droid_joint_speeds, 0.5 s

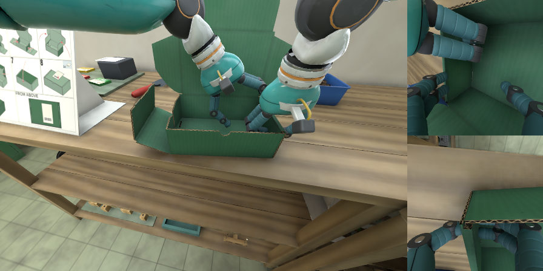R joints 95 48 -102 109 71 -63 -4, 448 -129 28, 21 -6 -98, -1 100 -6, 5, tips 0 -12 129, 12 10 129, -12 10 129. L joints 75 32 -69 82 87 -52 -27, 502 -73 59, 8 -58 -81, -5 81 -58, 85, tips 0 51 145, 12 -51 147, -12 -51 147. Torso joints 478. Base. Head 4 40. Camera 190 7 241, 76 5 -65, 7 -100 0

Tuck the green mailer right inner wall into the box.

[0.03, -0.12, -0.04, -0.07, 0.01, -0.14, 0.02, 1.00, 0.000, -0.004, 0.004, 0.000, 0.004, 0.000, 0.000, 0.002, 0.002, 0.00, 0.00, 0.00, 0.00, 0.00, 0.00, 0.00, 0.45, 0.000, 0.000, 0.000, 0.000, 0.000, 0.000, 0.000, 0.000, 0.000, -0.001, 0.000, 0.000, 0.000, 0.00, 0.00]
